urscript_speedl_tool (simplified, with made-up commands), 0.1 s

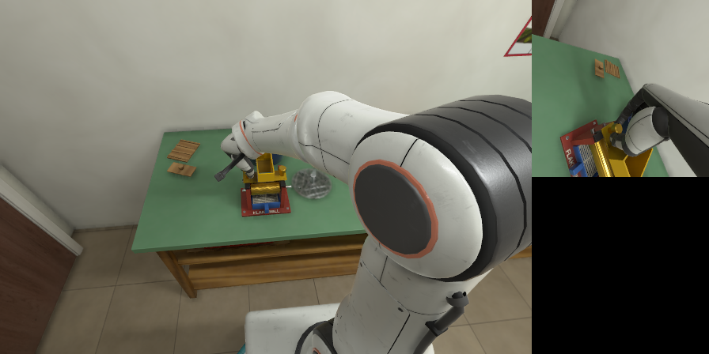R -64 596 566, 22 96 17, -61 0 79, 7, tips 22 45 176, 22 86 177, 9 62 103, -14 57 91, -30 56 83. Base. Head -5 48. Camera 767, 0 74 67, 100 0 0

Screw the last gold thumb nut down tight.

speedl(in_tool([0.000, 0.000, 0.000, 0.00, 0.00, 0.00]), a=5)
rq_move(255)
set_thumb([0.000, 0.000, 0.000])
set_index([0.000, 0.000, 0.000])
set_middle([0.001, 0.003, -0.026])
set_ring([0.000, -0.001, -0.025])
set_little([-0.002, 0.011, -0.016])
set_base([0.000, 0.000, 0.00])
set_head([0.00, 0.00])
